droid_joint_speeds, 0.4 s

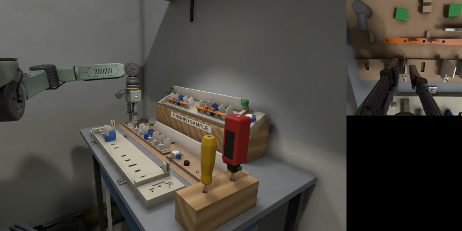R joints -70 95 86 93 85 94 161, 726 217 53, 0 0 -100, -7 -100 0, 20. Torso joints 618. Base. Camera 276 -690 339, 59 76 -26, 79 -61 1

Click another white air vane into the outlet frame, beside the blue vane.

[0.00, 0.00, 0.00, 0.00, 0.00, 0.00, 0.00, 1.00, 0.000, 0.000, 0.000, 0.000]
